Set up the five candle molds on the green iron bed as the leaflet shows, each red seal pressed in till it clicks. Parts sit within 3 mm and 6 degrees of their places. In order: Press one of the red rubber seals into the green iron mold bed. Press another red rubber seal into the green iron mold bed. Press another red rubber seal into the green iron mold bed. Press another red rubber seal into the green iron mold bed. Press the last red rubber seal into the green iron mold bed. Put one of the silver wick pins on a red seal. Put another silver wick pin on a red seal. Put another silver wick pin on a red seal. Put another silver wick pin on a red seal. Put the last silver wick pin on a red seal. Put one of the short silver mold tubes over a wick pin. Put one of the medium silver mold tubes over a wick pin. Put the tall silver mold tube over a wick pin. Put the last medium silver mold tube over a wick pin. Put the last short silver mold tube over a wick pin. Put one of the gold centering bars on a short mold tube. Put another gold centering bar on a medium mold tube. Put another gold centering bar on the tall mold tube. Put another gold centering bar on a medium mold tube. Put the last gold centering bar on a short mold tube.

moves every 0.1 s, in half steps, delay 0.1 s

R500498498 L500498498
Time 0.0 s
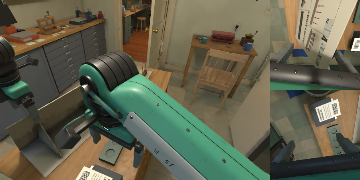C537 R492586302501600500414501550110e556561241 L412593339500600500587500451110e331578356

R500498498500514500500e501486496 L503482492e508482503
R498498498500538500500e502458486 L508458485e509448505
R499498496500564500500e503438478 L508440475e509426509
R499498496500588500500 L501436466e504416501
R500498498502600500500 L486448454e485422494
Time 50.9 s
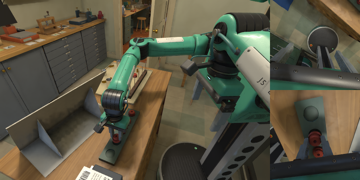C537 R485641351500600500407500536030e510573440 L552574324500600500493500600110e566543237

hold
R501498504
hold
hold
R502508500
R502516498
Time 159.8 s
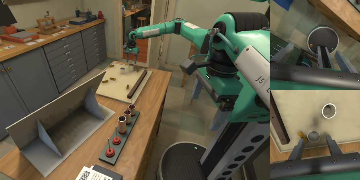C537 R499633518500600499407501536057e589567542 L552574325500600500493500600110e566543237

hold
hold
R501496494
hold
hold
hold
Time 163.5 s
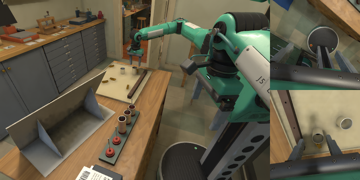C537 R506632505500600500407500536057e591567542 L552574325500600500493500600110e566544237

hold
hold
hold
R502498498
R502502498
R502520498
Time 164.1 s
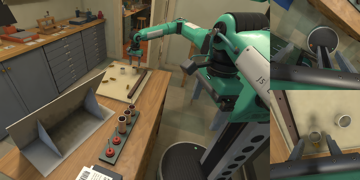C537 R506633506500600500407500536057e591567542 L552574325500600500493500600110e566544237

R503538496
R502542498
R500532498
R502518498
hold
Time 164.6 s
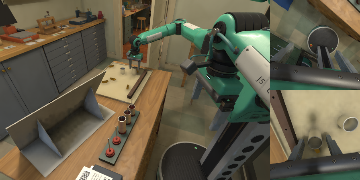C537 R506642506500600500407500536057e590568542 L552574325500600500493500600110e566544237

hold
hold
R502496498500500500460
R502498498500500500460
R500498498500500500460
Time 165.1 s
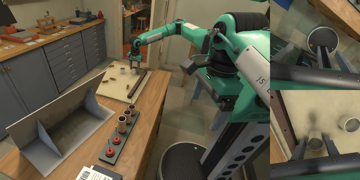C537 R506642506500600500407500536038e590568542 L552574325500600500493500600110e566544237

R502498500500500500490
R502494498500500500490
R503466490500500500490
R506436475
R512426447
R515432421
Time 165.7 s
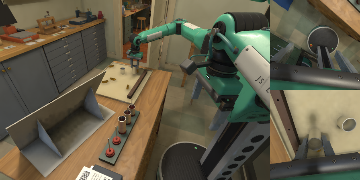C537 R506635504500600500407500536035e590567542 L552574325500600500493500600110e566544237

R511446405
R509458396e448486485
R505468392e434480479
R503474391
R502478389
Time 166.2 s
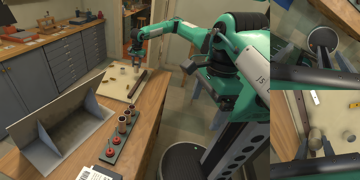C537 R508622476500600500407500536035e575564538 L552574325500600500493500600110e566544237

R497478391
R495480390
R493480392e411478447
R489480391
R487478391
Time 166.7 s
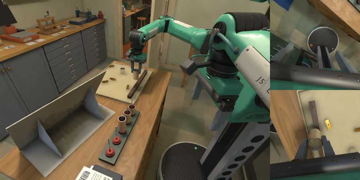C537 R506616447500600501407500536035e552559525 L552574325500600500493500600110e566544237

R487480391
R487480393
R485480393
R483480393e429480413
R480480396e438480412
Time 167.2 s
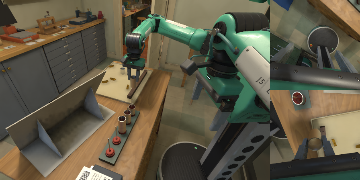C537 R502611418500600501407500536035e530554503 L552574325500600500493500600110e566544237

R478480396e442482407
R479480394
R479478394
R476480396
R474480395
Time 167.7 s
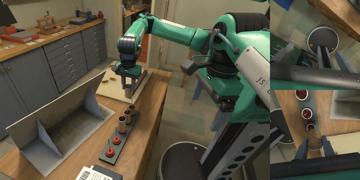C537 R496607393500600501407500536035e519551482 L552574324500600500493500600110e566543237

R474482395
R474484395
R472492397
R472502399
R477520418
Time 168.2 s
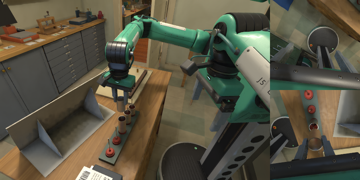C537 R488603362500600501407500536035e511550448 L552574324500600500493500600110e566543237

R484534443
R491526477
R498508498
hold
hold
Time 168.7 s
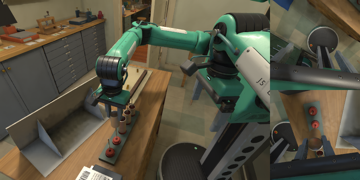C537 R484609351500600500407500536035e511553440 L552574324500600500493500600110e566543237

hold
hold
R501498504
R501500506
hold
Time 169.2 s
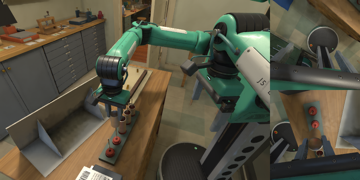C537 R485609351500600500407500536035e511553440 L552574324500600500493500600110e566543237

hold
hold
R502522500
R502550500
R502576502
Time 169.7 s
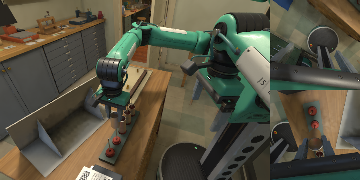C537 R484614351500600500407500536035e511556440 L552574324500600500493500600110e566543237

R504588503e497542495
R504582503
R504566503
R502544502
R502528502
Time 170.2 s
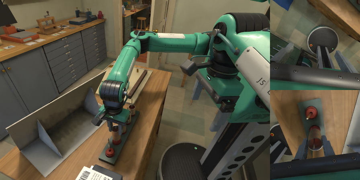C537 R484633351500600501407500536035e510564440 L552574324500600500493500600110e566543237

R502516502
R502516502
hold
R502506502
hold
